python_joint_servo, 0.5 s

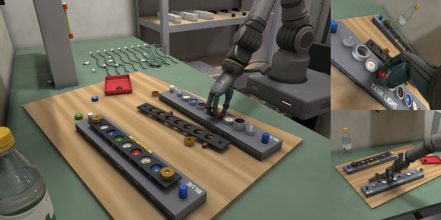R joints 6 18 26 118 -53 15 56, 496 141 55, 0 0 -100, 99 16 0, 23, tips 12 20 104, 18 56 105, 4 56 105. Torso joints 461. Base. Camera 911 654 411, -38 -80 -47, -90 44 -3
arm.servo_j([0.099, 0.309, 0.455, 2.055, -0.928, 0.264, 0.974])
arm.gripper.move(0.023)
arm.move_thumb(0.012, 0.020, 0.104)
arm.move_index(0.018, 0.056, 0.105)
arm.move_middle(0.004, 0.056, 0.105)
torso.move(0.461)
base.move(0.000, 0.000, 0.000)

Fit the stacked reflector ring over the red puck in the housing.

arm.servo_j([0.060, 0.263, 0.554, 1.980, -0.829, 0.417, 0.954])
arm.gripper.move(0.050)
arm.move_thumb(0.012, 0.007, 0.105)
arm.move_index(0.018, 0.070, 0.105)
arm.move_middle(0.004, 0.071, 0.105)
